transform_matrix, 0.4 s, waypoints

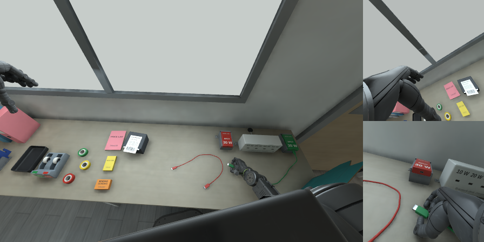R 346 -371 -1, 23 35 -91, 84 -54 0, 14, tips 14 21 90, 14 58 92, 5 37 62, -8 34 54, -18 33 49. L 467 326 587, 0 0 -100, -100 0 0, 81, tips 13 10 103, 18 -89 104, 3 -90 105, -11 -90 102, -24 -88 86. Base. Head -12 52. Camera 125 -15 819, 60 -13 -79, -21 -98 0
right matrix: 0.491 0.840 0.230 0.346 0.762 -0.542 0.355 -0.371 0.423 0.001 -0.906 -0.001; gripper: 0.014; thumb: 0.014 0.021 0.090; index: 0.014 0.058 0.092; middle: 0.005 0.037 0.062; ring: -0.008 0.034 0.054; little: -0.018 0.033 0.049
left matrix: 0.000 -1.000 -0.003 0.467 -1.000 0.000 -0.001 0.326 0.001 0.003 -1.000 0.587; gripper: 0.081; thumb: 0.013 0.010 0.103; index: 0.018 -0.089 0.104; middle: 0.003 -0.090 0.105; ring: -0.011 -0.090 0.102; little: -0.024 -0.088 0.086
base: 0.000 0.000 0.000
head: -0.208 0.908

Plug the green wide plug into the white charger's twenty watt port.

right matrix: 0.493 0.837 0.237 0.346 0.759 -0.547 0.352 -0.372 0.424 0.006 -0.905 -0.001; gripper: 0.007; thumb: 0.015 0.026 0.090; index: 0.015 0.053 0.092; ring: -0.008 0.034 0.055; little: -0.018 0.033 0.050
left matrix: 0.000 -1.000 -0.002 0.466 -1.000 0.000 -0.001 0.326 0.001 0.002 -1.000 0.588
head: -0.210 0.909
